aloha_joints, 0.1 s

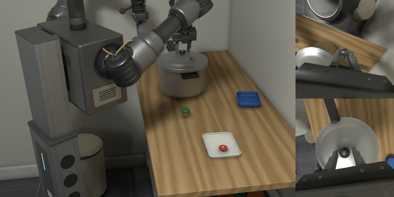R joints 116 2 -115 81 -50 21 -61, 600 40 1028, 18 29 -94, 85 -52 0, 44. L joints 132 29 -119 110 -72 32 143, 490 232 1084, 0 -1 -100, 40 92 -1, 25. Torso joints 698. Base. Camera -587 -1302 1702, 52 72 -46, 80 -60 -4
[2.307, 0.513, -2.073, 1.912, -1.253, 0.557, 2.488, 0.23, 2.028, 0.027, -2.002, 1.413, -0.879, 0.367, -1.066, 0.40, 0.698, 0.000, 0.000, 0.000]

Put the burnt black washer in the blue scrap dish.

[2.307, 0.513, -2.073, 1.911, -1.253, 0.558, 2.487, 0.00, 2.028, 0.027, -2.002, 1.413, -0.877, 0.370, -1.073, 0.37, 0.698, 0.000, 0.000, 0.000]
